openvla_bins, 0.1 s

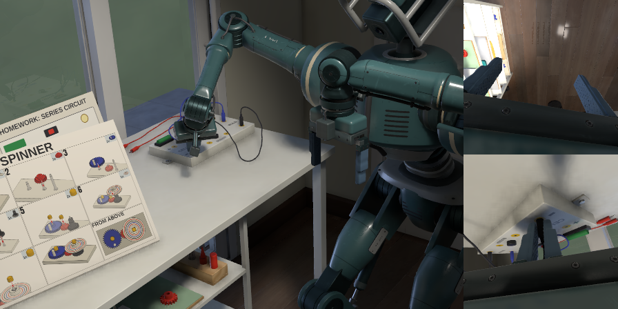R -111 -23 1961, -11 45 89, -97 14 -19, 10. L 213 27 1379, 6 91 41, 63 29 -72, 110. Base. Camera 1615, -6 -91 -41

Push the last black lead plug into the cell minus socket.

128 125 126 131 128 128 1 128 128 128 128 128 128 255 128 128 128
